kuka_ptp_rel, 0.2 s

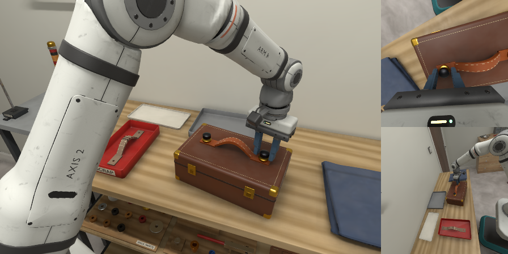R joints 18 27 96 0 58 167, 578 -173 938, -1 0 -100, 9 100 0, 32. Torso joints 423. Camera 58 -292 1355, 68 48 -56, 56 -83 -1

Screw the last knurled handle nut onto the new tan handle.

PTP_REL {A1 -0.05, A2 -0.10, A3 0.01, A4 -0.19, A5 0.00, A6 -11.23}
